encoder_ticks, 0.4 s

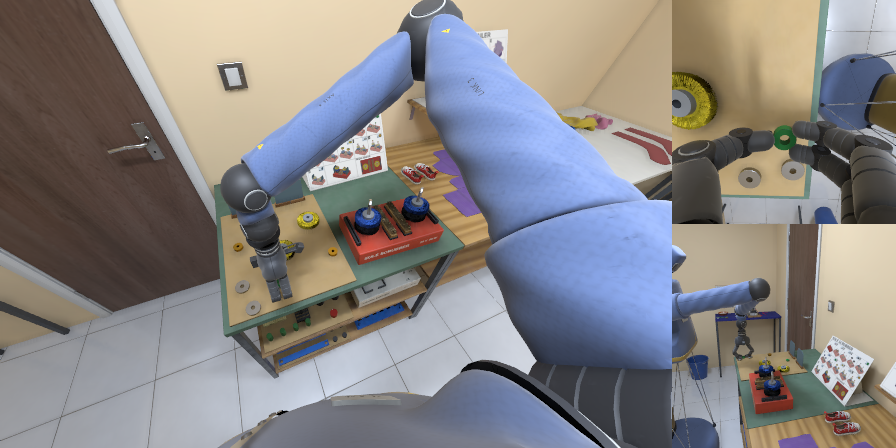R joints 105 10 -114 126 -64 -1 16, 501 73 825, 1 1 -100, -99 -13 -1, 18, tips 0 -23 158, 15 19 160, -15 17 160. Torso joints 637. Head -12 47. Camera 135 -18 1452, 66 -14 -73, -21 -98 0
3239,2157,753,3487,1315,2033,2235,18,0,-23,158,15,19,160,-15,17,160,637,1912,2582

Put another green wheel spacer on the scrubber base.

3310,2266,770,3526,1297,2112,2170,2,0,-15,156,15,12,157,-15,11,158,636,1912,2582
